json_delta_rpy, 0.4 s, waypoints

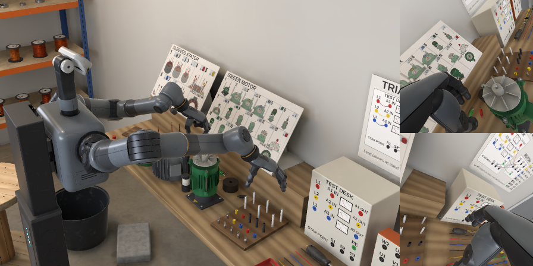R 557 -484 294, -1 0 -100, 88 -48 -1, 96, tips 17 -13 122, 29 106 123, 6 107 125, -18 107 121. L 561 -29 271, -1 1 -100, -90 43 1, 36, tips 17 -20 124, 26 -74 125, 6 -73 124, -13 -40 67. Base. Camera -411 -1593 1292, 47 74 -48, 85 -53 0

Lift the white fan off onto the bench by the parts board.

{"right": {"position": {"x": -0.1, "y": 0.1, "z": 0.0}, "index": {"index_x": 0.0, "index_y": -0.1, "index_z": 0.0}, "ring": {"ring_x": 0.0, "ring_y": -0.1, "ring_z": 0.0}}, "left": {"position": {"x": -6.9, "y": -82.9, "z": -13.6}, "rotation": {"roll": -0.2, "pitch": -0.6, "yaw": -8.4}, "thumb": {"thumb_x": 0.1, "thumb_y": 0.2, "thumb_z": 0.0}, "index": {"index_x": 0.1, "index_y": -0.3, "index_z": 0.1}, "middle": {"middle_x": 0.0, "middle_y": -0.2, "middle_z": 0.1}, "ring": {"ring_x": -0.1, "ring_y": 0.0, "ring_z": 0.4}}}
